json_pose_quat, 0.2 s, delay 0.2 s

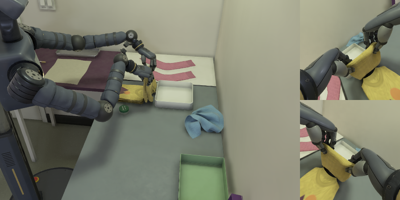R 646 48 156, 23 17 -96, 95 -25 18, 3, tips 15 37 126, 22 55 127, 3 55 126, -13 48 122, -27 49 109. L 697 139 156, -3 -28 -96, -70 69 -18, 3, tips 16 -36 126, 22 -55 127, 4 -54 127, -13 -48 122, -28 -49 110. Base. Camera 153 -1204 1042, 30 74 -60, 93 -37 1
{"right": {"position": [0.646, 0.048, 0.156], "rotation": [0.004, 0.779, 0.610, 0.142], "gripper": 0.003, "thumb": [0.015, 0.037, 0.126], "index": [0.022, 0.055, 0.127], "middle": [0.003, 0.055, 0.126], "ring": [-0.013, 0.048, 0.122], "little": [-0.027, 0.049, 0.109]}, "left": {"position": [0.697, 0.139, 0.156], "rotation": [0.068, 0.375, -0.916, 0.125], "gripper": 0.003, "thumb": [0.016, -0.036, 0.126], "index": [0.022, -0.055, 0.127], "middle": [0.004, -0.054, 0.127], "ring": [-0.013, -0.048, 0.122], "little": [-0.028, -0.049, 0.110]}, "base": [0.000, 0.000, 0.000]}

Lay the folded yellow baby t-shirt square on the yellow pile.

{"right": {"position": [0.636, 0.054, 0.155], "rotation": [0.034, 0.774, 0.613, 0.154], "gripper": 0.000, "thumb": [0.016, 0.056, 0.119], "index": [0.020, 0.044, 0.123], "middle": [0.004, 0.048, 0.123], "ring": [-0.013, 0.047, 0.122], "little": [-0.027, 0.050, 0.109]}, "left": {"position": [0.688, 0.145, 0.155], "rotation": [0.048, 0.370, -0.915, 0.151], "gripper": 0.000, "thumb": [0.017, -0.057, 0.119], "index": [0.021, -0.044, 0.123], "middle": [0.005, -0.045, 0.123], "ring": [-0.013, -0.047, 0.122], "little": [-0.027, -0.049, 0.110]}}
